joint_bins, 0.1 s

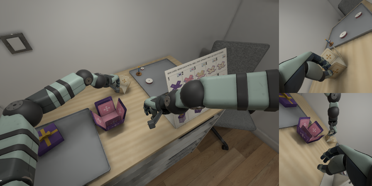R joints 132 19 57 119 37 6 -28, 455 4 152, 0 0 -100, 79 61 0, 14, tips 12 26 105, 20 53 105, 5 53 105, -8 34 55. L joints 84 40 93 73 39 20 -78, 691 214 71, 21 -4 -98, -96 17 -21, 4, tips 13 -29 104, 20 -44 105, 6 -47 105, -8 -34 55. Torso joints 737. Base. Camera 136 11 611, 69 8 -72, 12 -99 0

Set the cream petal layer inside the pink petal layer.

128 128 128 128 128 128 128 44 128 128 128 128 128 128 128 128 128 128 128 128 128 128 128 128 128 128 128 0 128 127 128 128 128 128 128 129 128 128 128 128 128 128 128 128
